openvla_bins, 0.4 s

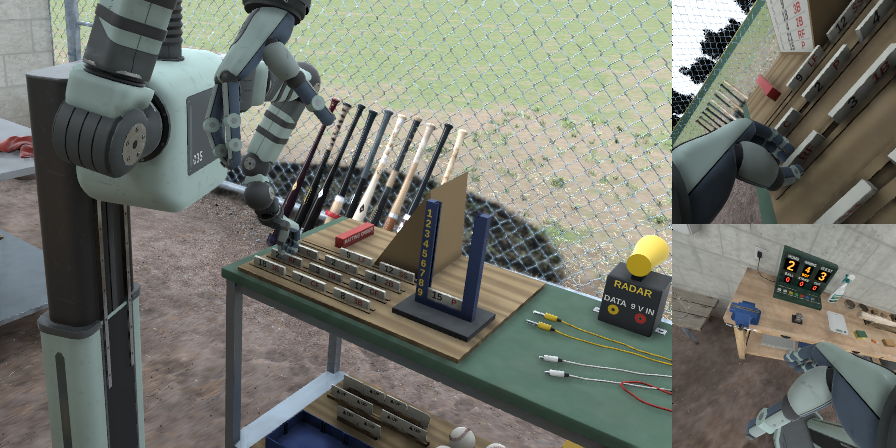R -52 -82 644, 39 91 17, -86 42 -30, 81, tips 13 -10 103, 18 89 104, 3 90 105, -11 90 102. L -124 75 1762, -6 93 36, -60 26 -76, 15, tips 13 -25 104, 18 -54 105, 3 -52 105, -11 -55 102. Base. Camera 766, 7 -93 -37

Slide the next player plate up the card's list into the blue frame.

128 128 128 128 128 128 255 128 128 128 128 128 128 128 128 128 128 128 128 128 133 130 128 128 128 8 128 124 128 128 133 128 128 132 128 128 133 128 128 128 128
